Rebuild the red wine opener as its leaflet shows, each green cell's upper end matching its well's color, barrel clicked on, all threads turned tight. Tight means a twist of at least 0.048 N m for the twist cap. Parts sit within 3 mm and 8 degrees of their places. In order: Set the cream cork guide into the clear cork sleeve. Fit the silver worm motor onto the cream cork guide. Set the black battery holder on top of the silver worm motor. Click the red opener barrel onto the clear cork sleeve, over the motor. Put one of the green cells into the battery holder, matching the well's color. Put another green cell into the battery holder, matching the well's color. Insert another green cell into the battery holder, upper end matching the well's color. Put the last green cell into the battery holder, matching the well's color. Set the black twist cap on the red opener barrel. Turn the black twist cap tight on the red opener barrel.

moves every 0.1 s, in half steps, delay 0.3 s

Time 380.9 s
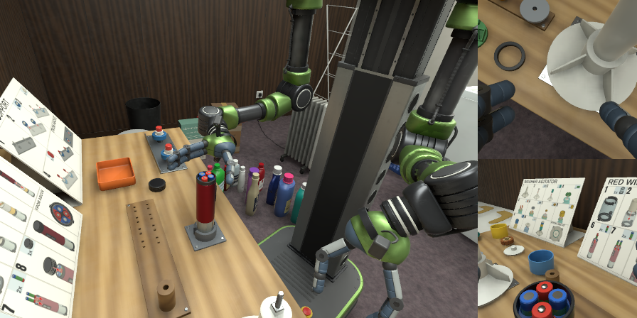C532 R483593379469506405405495530126t500425646i512573647m488572647e554578486 L549605311467585459422500562069t500544646i512457647m488457647e618579398

R501446502e500452500 L501448502e499452498
R501434502e500446500 L501434502e498446496
R501436502e500446500 L501434502e498446496
R501444502e500446500 L501442502e499446498
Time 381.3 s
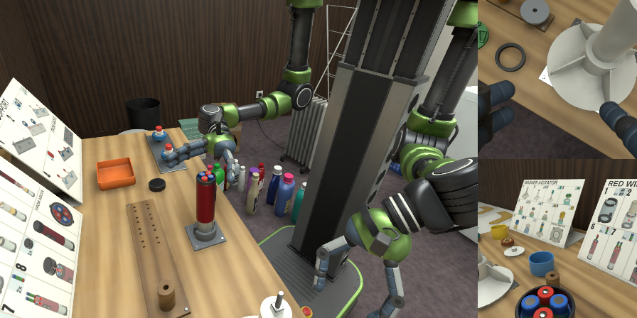C532 R484591379469506405405495530126t500425646i512574647m488574647e555576486 L549603311467585459422500562069t500544646i512457647m488457647e618578398

R501448502e500448500 L501448502e500446500
R501446502e500448500 L503448501e500448500
R501448502e500448500 L503450501e500448500
R501460502e497448499 L503458501e501448502
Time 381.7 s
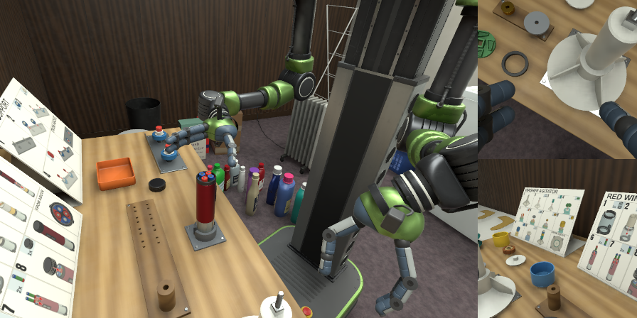C532 R484580379469507405405495530126t500425646i512574647m488574647e555567486 L549592311467585459422500562069t500544646i512457647m488457647e617568397

R501478502e497464499 L501476502e501464502
hold
hold
hold
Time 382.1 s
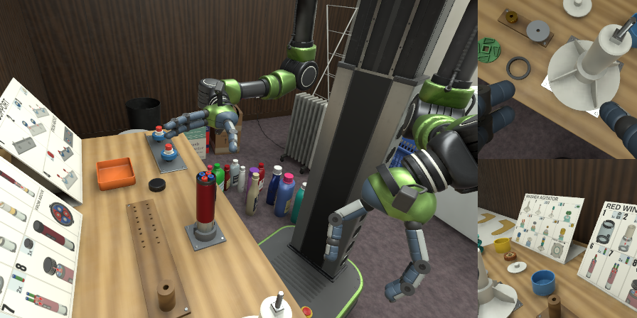C532 R484572379469506405405495530126t500425646i512574647m488574647e555558486 L549584311467585459422500563069t500544646i512457647m488457647e618559397

hold
hold
R496502511505502497500t500504500i500496500m500496500
R486506521510506493500t500512500i500488500m500488500
R468516543520510483500
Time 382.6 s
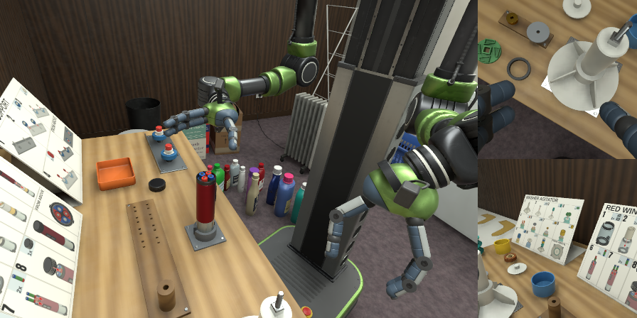C532 R483571379469506405405495530126t500425646i512574647m488574647e554556486 L549583311467585459422500563069t500544646i512457647m488457647e618557398

R454524559528516477500t500510499i500490499m500489499
R443534574536518470500t500510499i500490499m500489499
R437540579540520468500t500511500i500489500m500489500
R435546580541522466500t500512500i500488500m500488500
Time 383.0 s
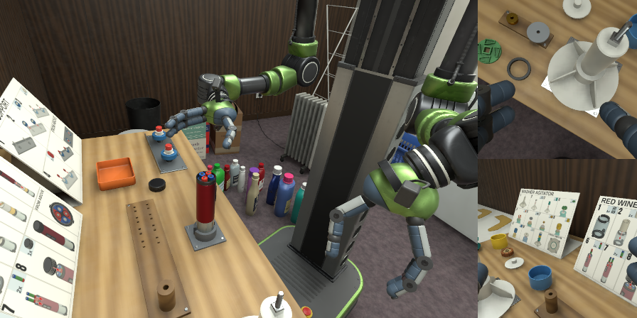C532 R481572382467513406406497533112t500434646i512564647m488564647e555556486 L549583311467585459422500562069t500544646i512457647m488457647e618557398

R434550578543522465500t500511500i500489500m500494500
R438556576543522465500t500505500i500495500m500495500
R437558575543522465500t500504500i500496500m500496500
R441562573544522467500t500503500i500497500m500495500
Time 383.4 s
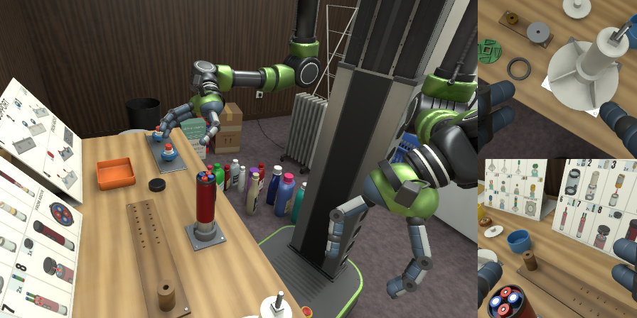C532 R471580395462539416410506543087t500447646i512551647m488551647e555556483 L549583311467585459422500562069t500544646i512457647m488457647e618557398

R441566570544522467500t500502500i500498500m500497500
R446572566544522467500t500505500i500496500m500496500
R449578562543522465500t500501500i500501500m500500501
R452584556543522465500i500501500m500501500
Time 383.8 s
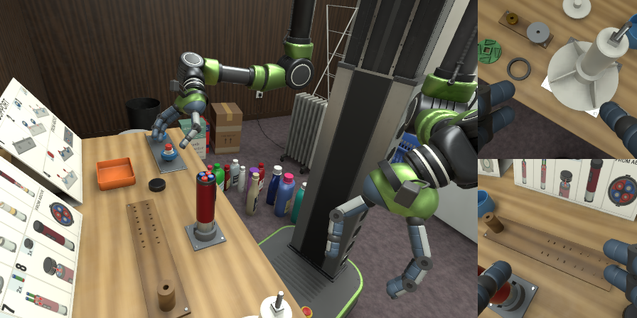C532 R460591408464566434418511557074t500454646i512545647m488545646e548557479 L549583311467585459422500562069t500544646i512457647m488457647e618557398

R456588549544522467500t500498500m500501500
R461594542544522467500
R466600535544522467500
R473602527542520468500
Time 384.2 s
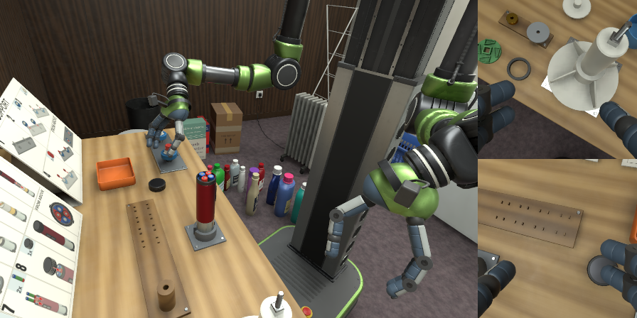C532 R450605419473587458429511569070t500456646i512544647m488544647e537557476 L549582311467585459422500562069t500544646i512457647m488457647e618557398

R480596519538518469500
R489576510530514476500
R496552506521510485500
R501528502512506492500
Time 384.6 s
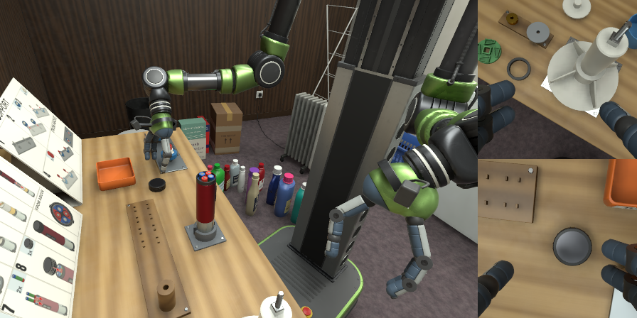C532 R444622426488598484440506580072t500455646i512544647m488544647e522555472 L549582311467585459422500562069t500544646i512457647m488457647e618557398

hold
R501500502
hold
hold
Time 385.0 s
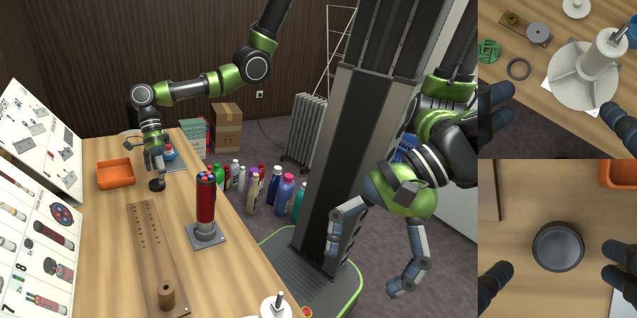C532 R443634428500600500446500584072t500455646i512544647m488544647e512552468 L548583311467585459422500562069t500544646i512457647m488457647e618557398

R500508500t500504500i500496500m500496500
R500518500t500503500i500498500m500498500
R500534500t500509500i500493500m500494500
R500542500t500502500i500498500m500498500
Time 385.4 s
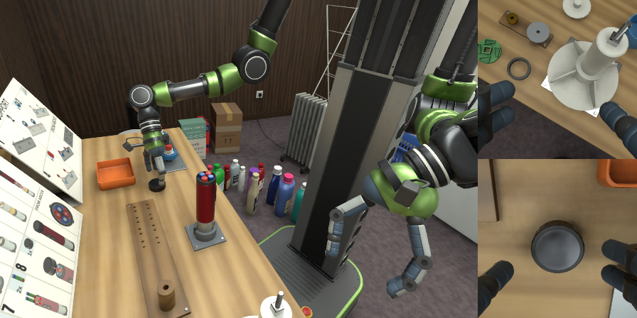C532 R443634428500600500447500585072t500455646i512544647m488544647e512551468 L549582311467585459422500562069t500544646i512457647m488457647e618557398

R500538500t500508499i500493499m500493499
R500526500t500499500i500499500m500499500
hold
R503504501i500502500m500502500
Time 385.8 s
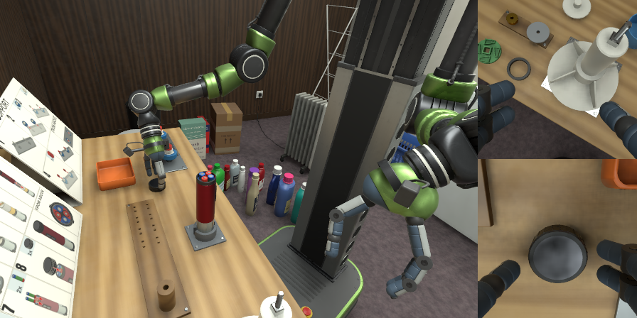C532 R443639428500600500447500585061t500461646i512540647m488540647e510551467 L549582311467585459422500562069t500544646i512457647m488457647e618557398

Rt500498500
Rt500504500i500496500m500496500
Rt500505500m500495500
Rt500505500i500495500
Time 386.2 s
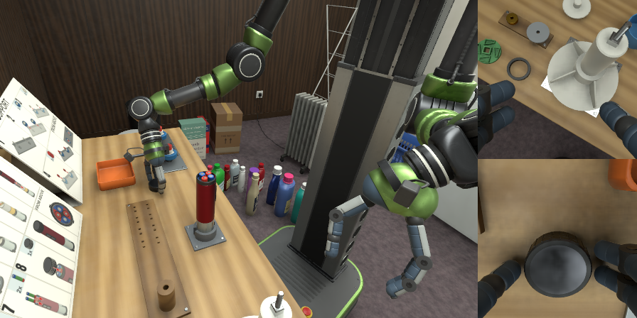C532 R443642428500600500447500585060t500461646i512538646m488538647e508550467 L549582311467585459422500562069t500544646i512457647m488457647e618557398

Rt500505500i500495500m500495500
Rt500505500i500495500m500495500
Rt500505500i500495500m500495500
Rt500501500i500499500m500499500
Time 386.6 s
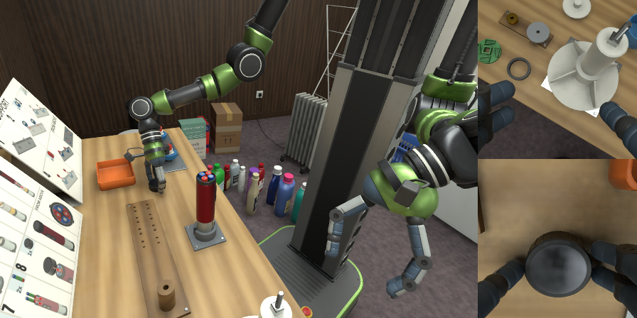C532 R443643428500600500447500585053t500464646i512535646m488535646e508550467 L549582311467585459422500562069t500544646i512457647m488457647e618557398

Rt500507498i500496499m500496499
Rt500513496i500491498m500491498
Rt500518495i500487497m500487497
R500496500t500516496
R500486500i500486497m500486497
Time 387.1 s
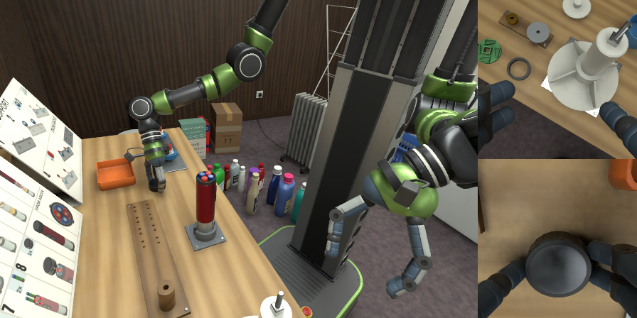C532 R443642428500600500447500585048t500467646i512532647m488532647e508550467 L549582311467585459422500562069t500544646i512457647m488457647e618557398

R502470499498498501500
R509440495498496501500
R515412490500492500500
R525388478500488500500
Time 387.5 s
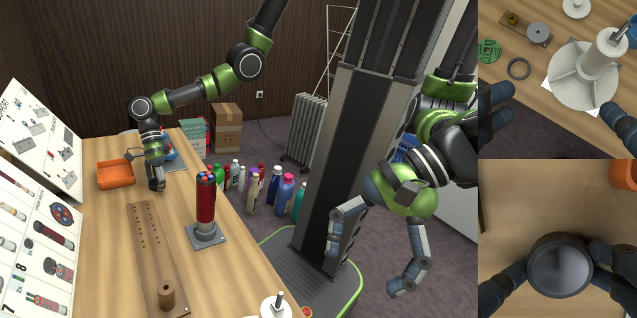C532 R442642428500600500447500585045t500469645i512532646m488532646e508550467 L549582311467585459422500562069t500544646i512457647m488457647e618557398

R535378467500486500500
R547378451500486500500
R556384442502486499500
R565392433502484499500
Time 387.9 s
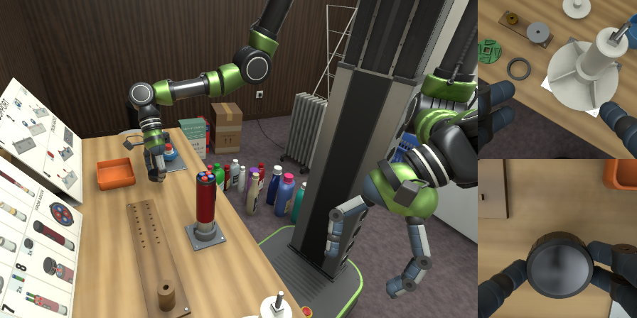C532 R444629426499600500444500583045t500469645i512532646m488532646e514552468 L549582311467585459422500562069t500544646i512457647m488457647e618557398

R570400426499484498500
R576408421499484498500
R579416417499484498500
R582424414499484498500
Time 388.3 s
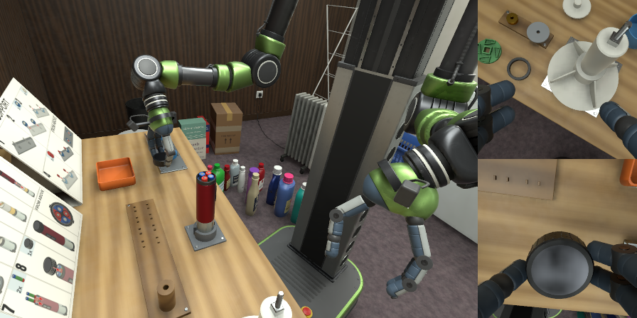C532 R453609417499600500437499577045t500469645i512532646m488532646e520554467 L549582311467585459422500562069t500544646i512457647m488457647e618557398

R584430410499484498500
R590442407499486498500
R590454407500486500500
R583478415500486500500
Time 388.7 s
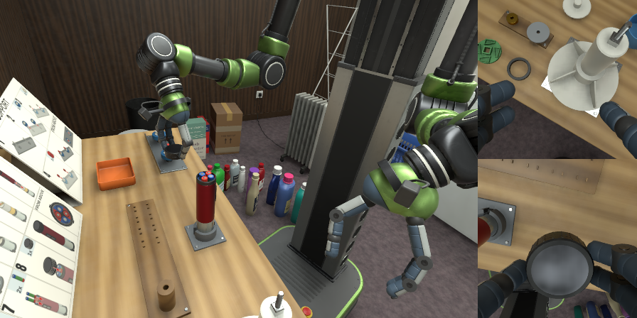C532 R466594403499600500429500571045t500469645i512532646m488532646e523554464 L549582311467585459422500562069t500544646i512457647m488457647e618557398

R568498427499488498500
R547516451499492498500
R527520473
R512516492
